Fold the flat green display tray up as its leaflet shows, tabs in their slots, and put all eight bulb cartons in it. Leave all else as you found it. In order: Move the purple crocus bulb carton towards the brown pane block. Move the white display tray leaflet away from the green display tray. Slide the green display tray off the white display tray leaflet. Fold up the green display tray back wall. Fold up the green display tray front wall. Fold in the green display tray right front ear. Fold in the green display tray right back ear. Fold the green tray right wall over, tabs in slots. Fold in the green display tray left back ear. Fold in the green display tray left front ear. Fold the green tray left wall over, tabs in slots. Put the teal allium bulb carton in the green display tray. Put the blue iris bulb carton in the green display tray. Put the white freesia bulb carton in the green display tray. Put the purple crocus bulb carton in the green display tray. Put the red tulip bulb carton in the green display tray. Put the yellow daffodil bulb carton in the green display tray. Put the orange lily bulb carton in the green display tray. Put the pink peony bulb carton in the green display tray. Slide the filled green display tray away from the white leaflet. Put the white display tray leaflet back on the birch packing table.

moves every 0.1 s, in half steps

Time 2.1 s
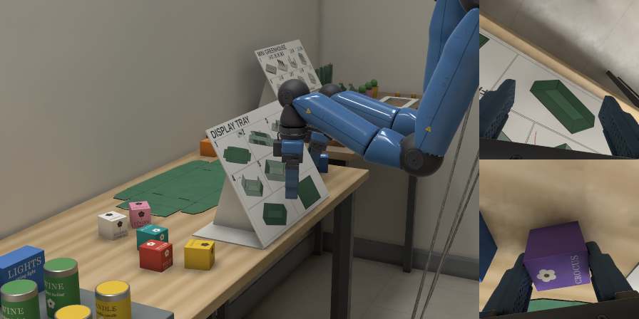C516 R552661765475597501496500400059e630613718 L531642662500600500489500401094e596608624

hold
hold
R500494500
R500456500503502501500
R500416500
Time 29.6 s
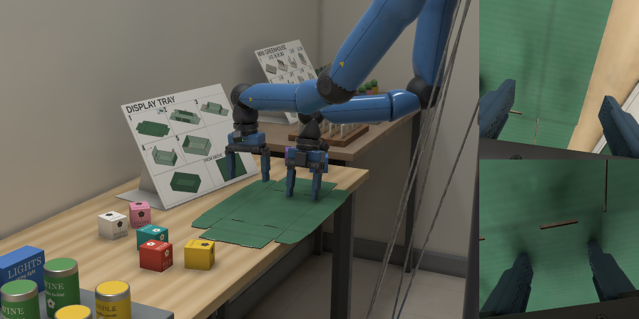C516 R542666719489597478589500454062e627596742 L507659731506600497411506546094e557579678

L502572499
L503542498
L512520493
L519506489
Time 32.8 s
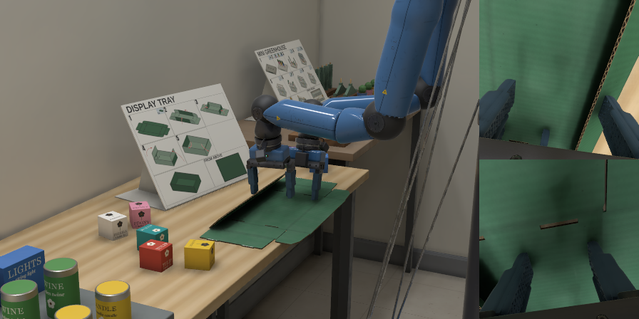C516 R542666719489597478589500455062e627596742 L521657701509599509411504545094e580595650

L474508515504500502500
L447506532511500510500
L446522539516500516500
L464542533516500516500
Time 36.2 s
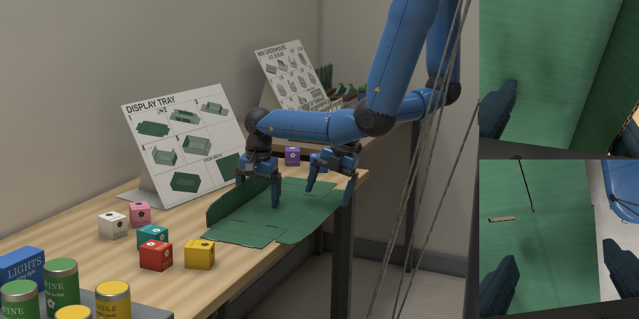C516 R557665710473596501586525456094e641596748 L512665709500598518411492545091e576594653

R475514513
R478482511
R481462507
R468446512495500491500
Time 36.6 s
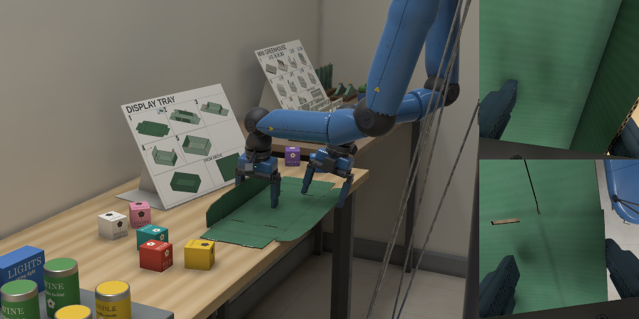C516 R555663711473596500587524456094e640596747 L511665709500598519411491545090e576594654

R450438521491500485500 L500530500
R437450526493502488500
R433470528
R439490527
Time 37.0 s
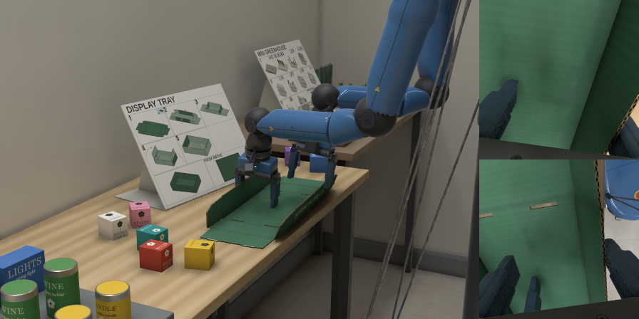C516 R545653716483598496589514456094e631596742 L511665709499598519411491545090e576594653

R447504525
R455514522
R462518518
R469520514
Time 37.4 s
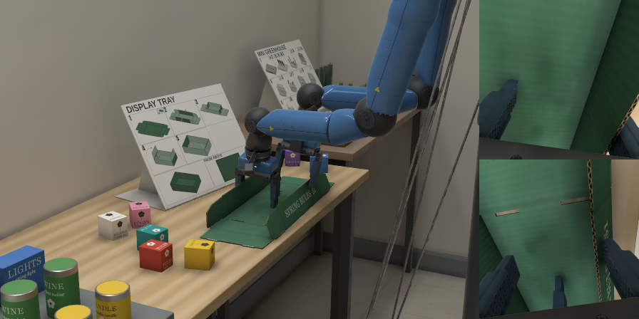C516 R536654721482598496588514455094e624596741 L511665709499598519411491545090e576594653

R477518509
R485516506
R491510505
R508490502
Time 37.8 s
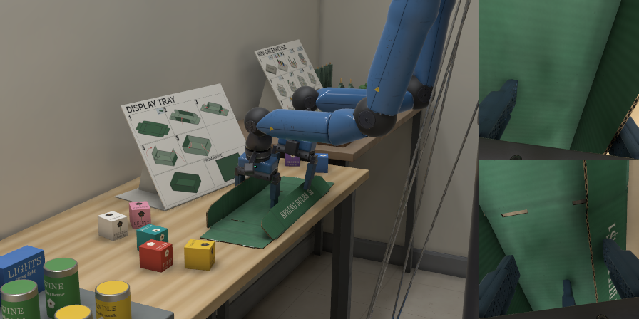C516 R534656722482598496588514455094e622596740 L511665709499598519411491545090e576594653

R524472502503500501500
R532460502
R532460502503500501500
R517476501
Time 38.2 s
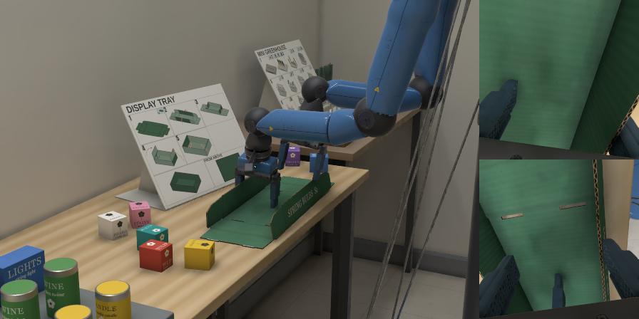C516 R540648722482598497588515455094e628596742 L511665709499598519411491545090e576594653

hold
hold
R498502501
hold
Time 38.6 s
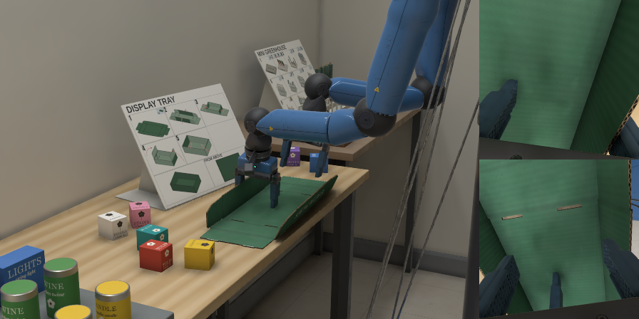C516 R541647722482598498588515455094e629596742 L511665709499598519411491545090e576594653

hold
R496502500
R512502504499510498460
R547502516496534498460
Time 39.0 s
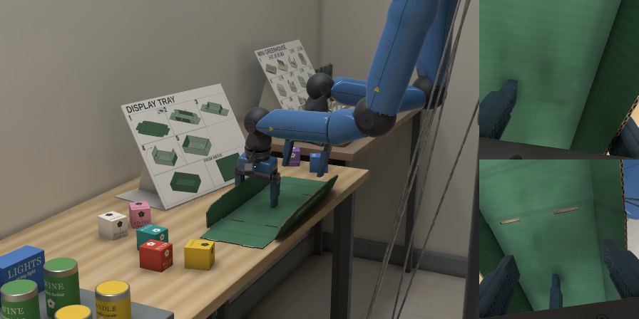C516 R544647723482598498585515449094e630596742 L511665709500598519411491545090e576594653

R574502526493550497460
R582502528493556497500
R582502528493556497500
R582502528493556497460
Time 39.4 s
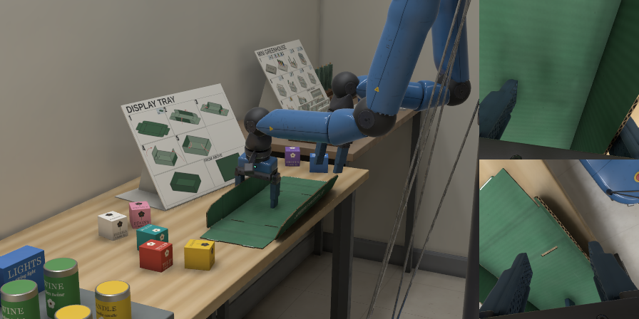C516 R563647729483599501556510418057e648595746 L511665709500598519411491545090e576594653

R579506527493556497460
R572514527493556497460
R553530522495552499460
R519552516495544499467
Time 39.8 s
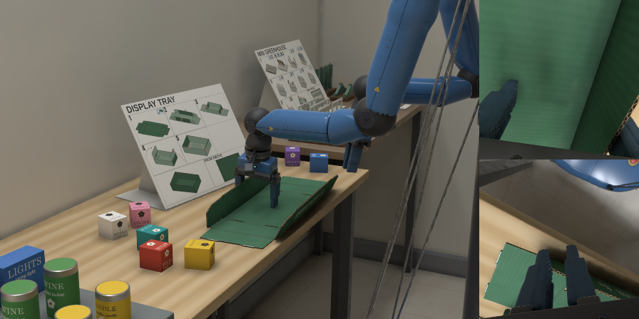C516 R577652734485599503519506402011e663590749 L511665709499598519411491545090e576594653

R484558516495534499500
R455538518496526500500
R440516517497522499500
R434506511497520499500
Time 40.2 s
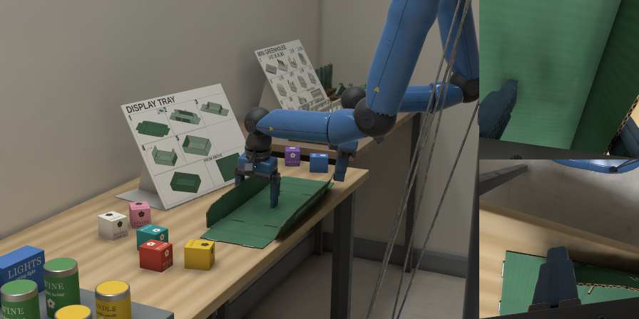C516 R568659738485599502499502400000e657592745 L511665709499598519411491545090e576594653

R430506500498518501500
R426508481498518501500
R423510465497518499500
R428514450496518498500
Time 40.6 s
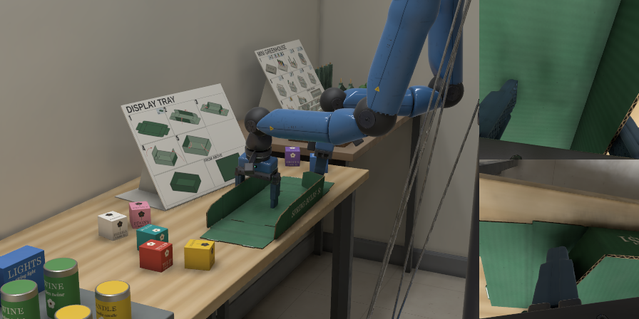C516 R553659733484599503484500401000e642596744 L511665709499598519411491545090e576594653

R438508458496520498500
R447494492496528500500
R449478528494532501500
R449466547496528500500
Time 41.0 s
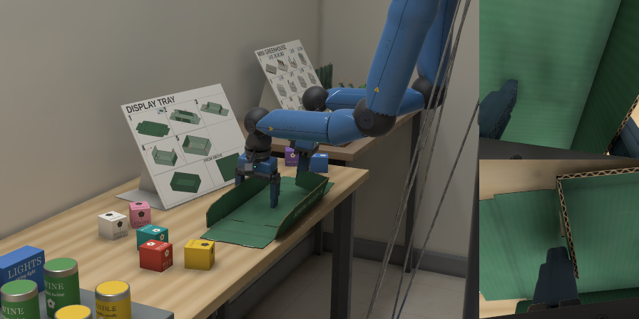C516 R541657734485599502464497407000e630597742 L511665709500598519411491545090e576594653

R446460558497520499500
R445454568498510501500
R445460575500504500500
R439476578
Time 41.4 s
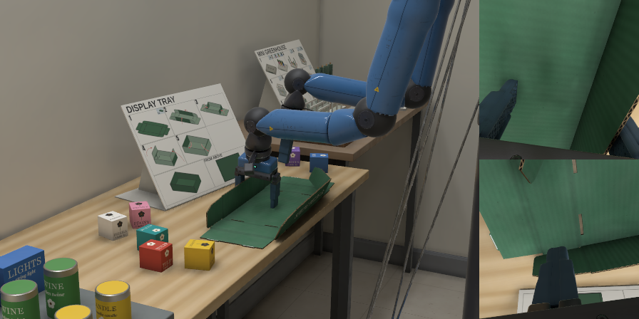C516 R530647749485599502457495410000e619596742 L511665709499598519411491545090e576594653

R436494576
R435510574
R449530559
R481556527
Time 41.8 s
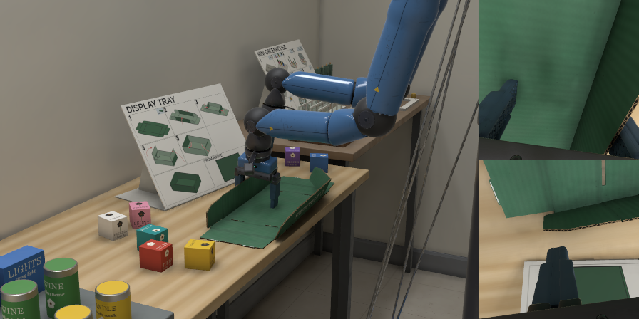C516 R518651763485599502457495410000e606593747 L511665709500598519411491545090e576594653

R512560497
R537538476
R544514464
R541506455
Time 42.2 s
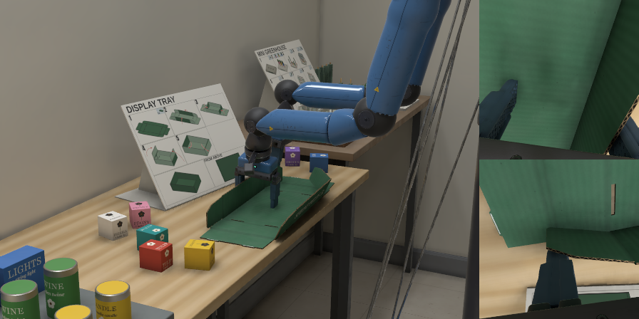C516 R527658757485599503457496410000e613595745 L511665709500598519411491545090e576594653

R528504441
R512504430
R495504421496498500500
R477504418490498503500
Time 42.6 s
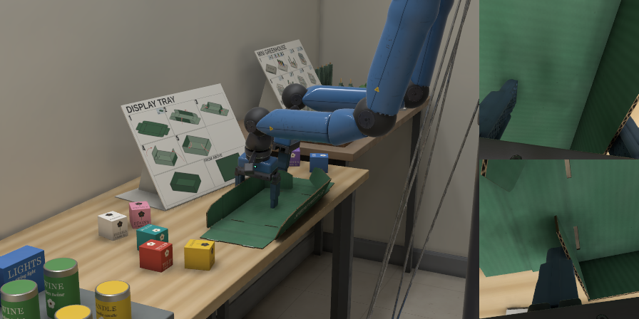C516 R529658741484599501458494410000e618596742 L511665709499598519411491545090e576594653

R457502428487498505500
R440502443485498506500
R442482462487498505500
R471442482
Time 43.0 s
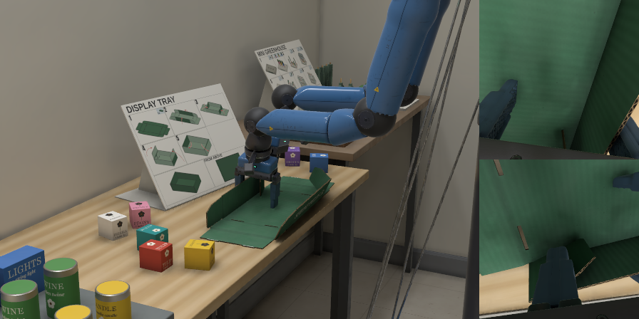C516 R519655730480598492459484410000e610594741 L511665709500598519411491545090e576594653

R493430497
R503462501
hold
hold
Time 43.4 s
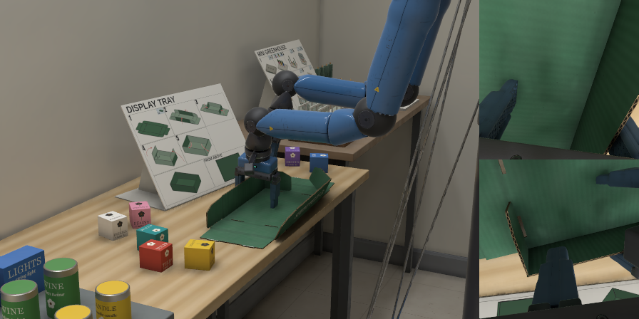C516 R519647730480598492459484410000e610594741 L511665709499598519411491545090e576594653

hold
hold
R532500525500500496540
R567498551499500491540
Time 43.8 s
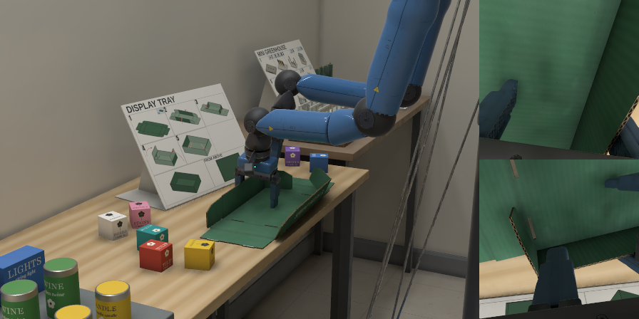C516 R525647734482598491459485410000e613595741 L511665709500598519411491545090e576594653

R582498558500502488540
R582502558500502488540
R576512562500500488540
R568524567499500487540
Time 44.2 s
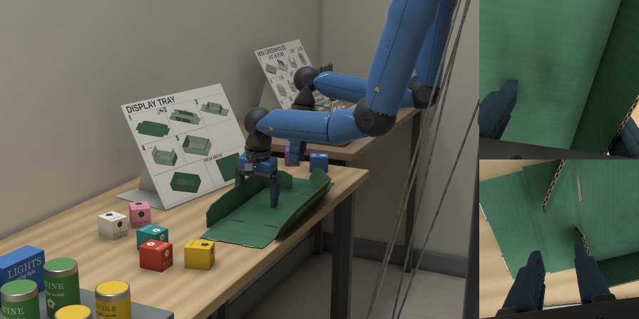C516 R542648747490599491458487410042e626596743 L511665709500598519411491545090e576594653

R555540569499500487500
R544548567500500488500
R523534542
R505514516502500496500
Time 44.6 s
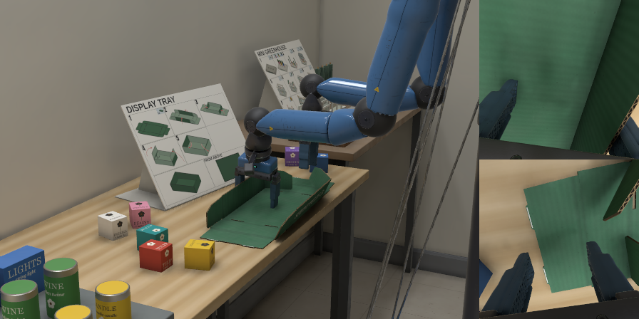C516 R550655758495599490457489410060e629596742 L511665709499598519411491545090e576594653

hold
hold
hold
R494532501500500500500
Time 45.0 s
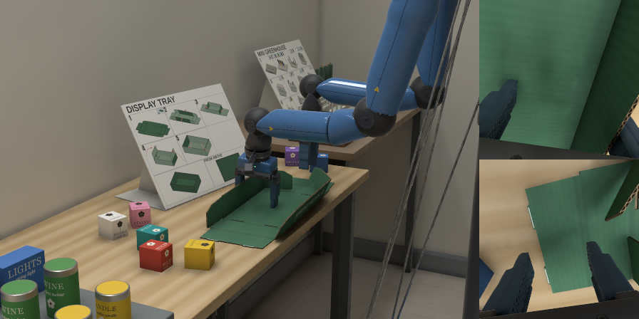C516 R550656758496600491457490410060e629596742 L511665709499598519411491545090e576594653

R493560500
R493558500
R493540497
R491520489
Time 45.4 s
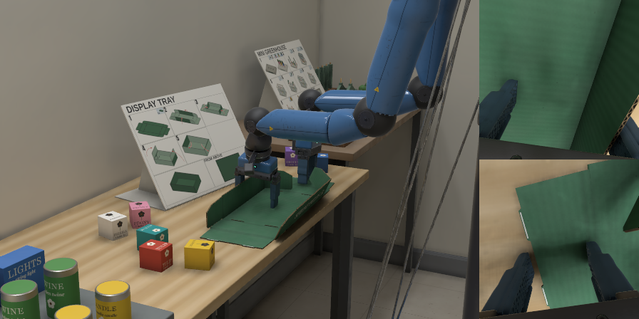C516 R550666758496600492457491410061e628596743 L511665709499598519411491545090e576594653

R489506481
R490498483498498501500
R492486491
R489468486497500502500
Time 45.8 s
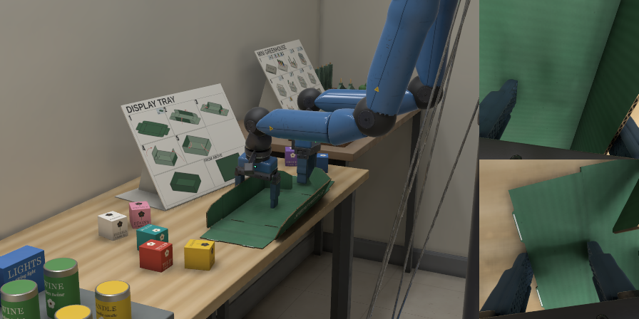C516 R549664756496600493457492410063e628596743 L511665709499598518411491545090e576594653

R485456479
R480454467
R476460456
R467472441
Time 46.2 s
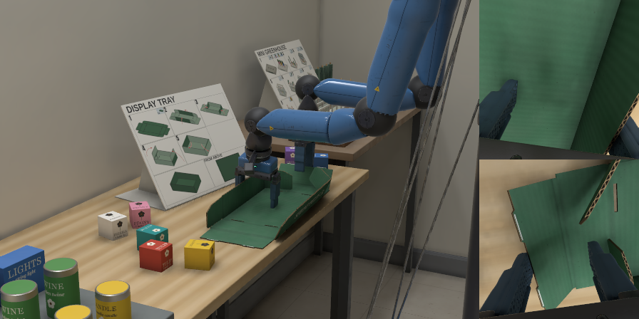C516 R546653751497600494457493410063e627596743 L511665709499598518411491545090e576594654

R463484431
R472500449
hold
hold
